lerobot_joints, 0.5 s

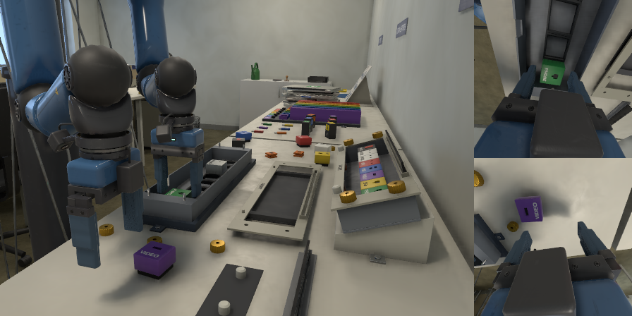R joints 34 0 110 0 -110 -34, 370 -410 868, 0 0 -100, 0 -100 0, 94. L joints -54 18 84 0 -103 144, 355 -163 854, 0 0 -100, 100 -1 0, 66. Torso joints 713. Base. Camera 664 -804 1118, -27 92 -27, 96 28 2
{"right_j1.pos": 33.9, "right_j2.pos": 0.2, "right_j3.pos": 110.3, "right_j4.pos": 0.0, "right_j5.pos": -110.4, "right_j6.pos": -33.9, "right_grip.pos": 100, "left_j1.pos": -54.0, "left_j2.pos": 18.4, "left_j3.pos": 84.3, "left_j4.pos": -0.1, "left_j5.pos": -102.5, "left_j6.pos": 143.5, "left_grip.pos": 70, "t1.pos": 712.9, "forward.pos": 0.0, "left.pos": 0.0, "turn_left.pos": 0.0}

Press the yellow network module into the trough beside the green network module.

{"right_j1.pos": 33.9, "right_j2.pos": 0.2, "right_j3.pos": 110.2, "right_j4.pos": 0.0, "right_j5.pos": -110.4, "right_j6.pos": -33.9, "right_grip.pos": 100, "left_j1.pos": -40.5, "left_j2.pos": 14.1, "left_j3.pos": 95.0, "left_j4.pos": 0.2, "left_j5.pos": -109.4, "left_j6.pos": 130.6, "left_grip.pos": 70, "t1.pos": 713.0, "forward.pos": 0.1, "left.pos": -0.2, "turn_left.pos": 0.0}
